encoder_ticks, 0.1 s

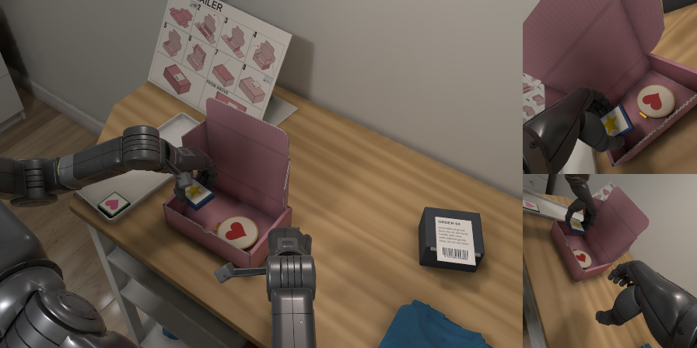R joints 34 75 -44 123 72 -42 2, 409 -244 150, 13 11 -99, 73 66 17, 67, tips 15 6 125, 21 88 125, 4 88 125, -13 89 122, -27 89 109. L joints 35 12 -46 110 8 -99 46, 457 38 105, -1 1 -100, -100 4 1, 50, tips 16 -7 124, 21 -73 125, 4 -72 125, -12 -72 121, -28 -87 109. Torso joints 333. Base. Camera -38 -626 1047, 49 46 -74, 68 -73 -1
2439,2897,1543,3447,2873,1571,2067,67,15,6,125,21,88,125,4,88,125,-13,89,122,-27,89,109,2448,2190,1529,3302,2137,926,2566,50,16,-7,124,21,-73,125,4,-72,125,-12,-72,121,-28,-87,109,333,0,0,2048

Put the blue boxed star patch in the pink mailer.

2439,2896,1543,3448,2872,1570,2067,67,15,6,125,21,88,125,4,88,125,-13,89,121,-28,90,109,2458,2180,1533,3275,2133,942,2566,36,16,-22,124,21,-66,124,4,-67,123,-12,-71,122,-28,-86,109,333,0,0,2048
